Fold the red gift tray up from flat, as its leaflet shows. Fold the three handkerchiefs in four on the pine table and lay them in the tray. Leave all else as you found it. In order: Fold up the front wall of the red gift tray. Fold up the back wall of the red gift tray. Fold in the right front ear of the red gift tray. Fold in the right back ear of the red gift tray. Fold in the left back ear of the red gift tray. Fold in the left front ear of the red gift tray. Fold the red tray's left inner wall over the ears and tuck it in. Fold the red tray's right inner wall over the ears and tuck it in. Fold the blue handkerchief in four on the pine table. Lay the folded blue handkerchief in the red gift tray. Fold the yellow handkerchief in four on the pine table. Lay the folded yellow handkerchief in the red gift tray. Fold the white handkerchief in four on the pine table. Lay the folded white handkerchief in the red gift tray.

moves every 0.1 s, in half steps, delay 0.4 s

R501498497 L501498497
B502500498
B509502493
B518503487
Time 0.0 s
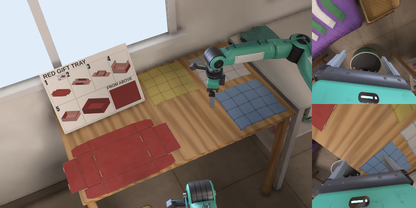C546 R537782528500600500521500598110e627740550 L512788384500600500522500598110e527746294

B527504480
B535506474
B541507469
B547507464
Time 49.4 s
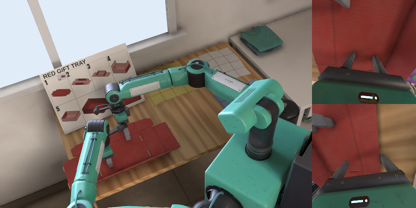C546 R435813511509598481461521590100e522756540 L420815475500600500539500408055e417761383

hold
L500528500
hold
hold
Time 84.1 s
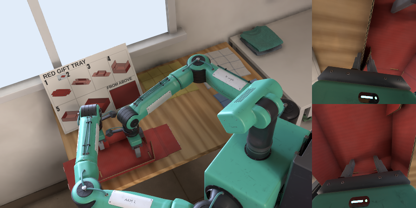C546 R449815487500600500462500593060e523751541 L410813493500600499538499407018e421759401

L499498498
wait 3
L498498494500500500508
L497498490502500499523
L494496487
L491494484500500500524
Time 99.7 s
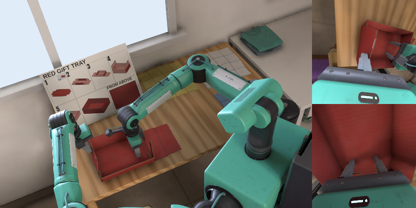C546 R448815487500600500462500593060e523751541 L406787469523597510589475537000e417750375

L512504505495500512500
L512506505494500514518
L512514505493500517500
L512518505491502518514
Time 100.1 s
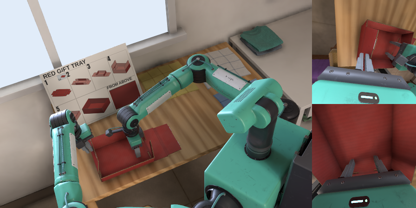C546 R448815487500600500462500593060e523751541 L407787469521597509590477537014e417750376

L509524503491500518500
L509524501494500514504
L506524500497500509500
L504520501497500505500
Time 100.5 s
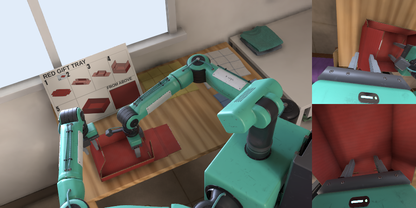C546 R448815487500600500462500593060e523751541 L409790470510599504592489538042e417748377

L502518499
L500514500499500503500
hold
hold
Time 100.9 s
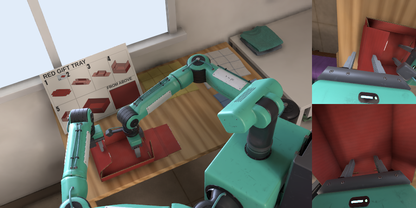C546 R448815487500600500462500593060e523751541 L410794471501600501593499538050e417749378

hold
L500508500
L500512500
L502514499
L502516499498500501497e501500502
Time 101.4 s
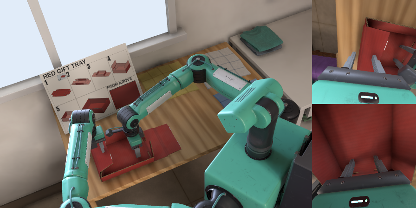C546 R448815487500600500462500593060e523751541 L411795471500600500593500538050e417749379

L502522499
L500524500499500503497
L499526498
L497530499499500503494
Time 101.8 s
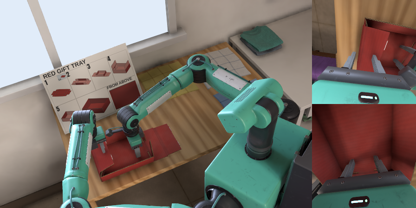C546 R448815487500600500462500593060e523751541 L411797471500600500593499538051e417750379

L495536497
L495534497498500501495
L495540497
L492544496498500501494
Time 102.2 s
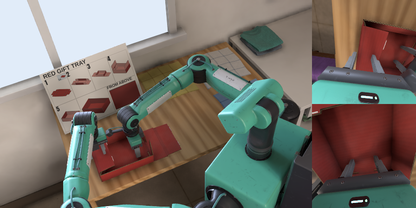C546 R448815487499600500462500593060e523751541 L412799471500600501593499537041e417750379

R502518499 L492548496
L492550496
hold
L492550496498500501505
